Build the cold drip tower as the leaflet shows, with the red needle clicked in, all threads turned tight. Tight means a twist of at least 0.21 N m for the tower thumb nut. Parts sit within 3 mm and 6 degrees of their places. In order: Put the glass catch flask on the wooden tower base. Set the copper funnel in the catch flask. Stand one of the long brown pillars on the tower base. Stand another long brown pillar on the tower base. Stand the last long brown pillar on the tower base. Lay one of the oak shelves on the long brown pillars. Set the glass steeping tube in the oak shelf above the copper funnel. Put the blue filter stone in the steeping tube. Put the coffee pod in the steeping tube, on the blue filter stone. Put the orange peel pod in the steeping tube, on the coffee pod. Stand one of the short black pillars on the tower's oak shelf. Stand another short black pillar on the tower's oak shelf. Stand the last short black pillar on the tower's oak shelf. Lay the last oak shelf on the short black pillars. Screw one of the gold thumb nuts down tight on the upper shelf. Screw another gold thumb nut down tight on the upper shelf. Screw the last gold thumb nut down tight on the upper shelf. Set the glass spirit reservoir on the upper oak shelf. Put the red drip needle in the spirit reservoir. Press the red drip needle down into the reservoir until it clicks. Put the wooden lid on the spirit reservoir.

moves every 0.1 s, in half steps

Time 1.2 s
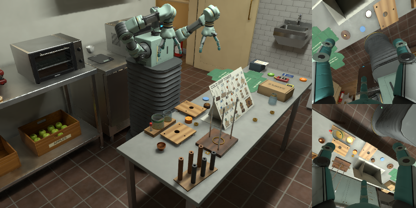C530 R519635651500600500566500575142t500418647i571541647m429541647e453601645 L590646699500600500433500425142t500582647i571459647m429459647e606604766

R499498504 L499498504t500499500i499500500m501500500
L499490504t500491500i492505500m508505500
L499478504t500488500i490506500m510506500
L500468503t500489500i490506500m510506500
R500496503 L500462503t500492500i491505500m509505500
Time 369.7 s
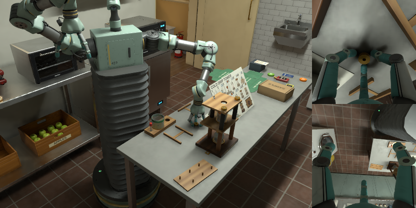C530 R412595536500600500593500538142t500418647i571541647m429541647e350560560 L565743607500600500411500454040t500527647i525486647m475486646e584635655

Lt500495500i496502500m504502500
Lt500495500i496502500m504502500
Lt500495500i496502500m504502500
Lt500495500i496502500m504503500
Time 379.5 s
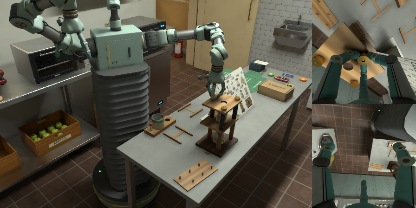C530 R412595536500600500593500538142t500418647i571541647m429541647e350560560 L579671570500600500439500579022t500517646i517490646m482489646e582602641

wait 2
L496498502500498500500t500489495i486509493m515509492
L496498502500492500500t500501500i499500500m501500500
L496498502500474500500t500501500i501499500m499499500
L497498500500450500500t500502500i502499500m498499500
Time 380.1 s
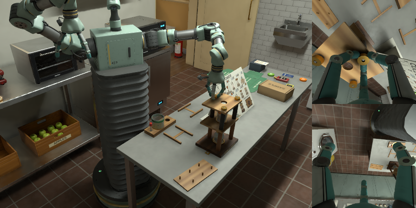C530 R412595536500600500593500538142t500418647i571541647m429541647e350560560 L579671570500600500435500576026t500519646i518489646m481487646e582602641

L497498500500418500500t500503500i503499500m497499500
L498498499500390500500t500507500i505497500m496499500
L500498500500370500500t500507500i504498500m495499500
L500496500500362500500m498500500
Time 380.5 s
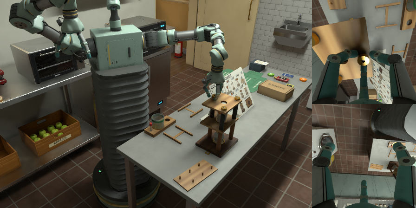C530 R412595536500600500593500538142t500418647i571541647m429541647e350560560 L579671570500600500405500530036t500525646i523487646m477486646e583604640

L500496500500360500500
L500496500500360500500e499506492
L500496500501360498500
L499496502501360498500
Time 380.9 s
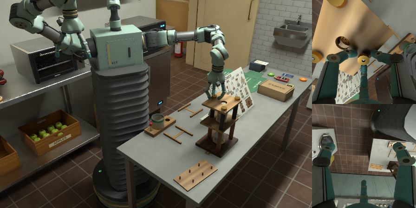C530 R412595536500600500593500538142t500418647i571541647m429541647e350560560 L579671570500600500413500452039t500527646i523487646m476486646e583605640

L499496502501360498500
L499496502498360499500
L500498503498360499500
L500498503500360500500
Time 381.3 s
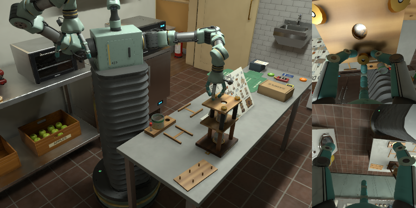C530 R412595536500600500593500538142t500418647i571541647m429541647e350560560 L580671570500600500475500403039t500527646i523487646m476486646e583607640

L500496503500360500500
L499496504500360500500
L497496503500360500500
L497498503500360500500
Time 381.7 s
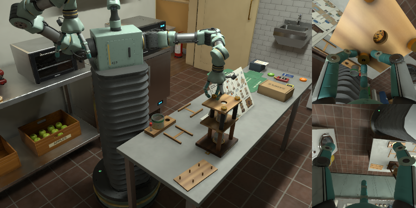C530 R412595536500600500593500538142t500418647i571541647m429541647e350560560 L580671570500600500552500415039t500527646i523487646m476486646e583610641

L497496503500360500500
L499496504501360498500e500508494
L497496503501360498500
L497496503501360498500
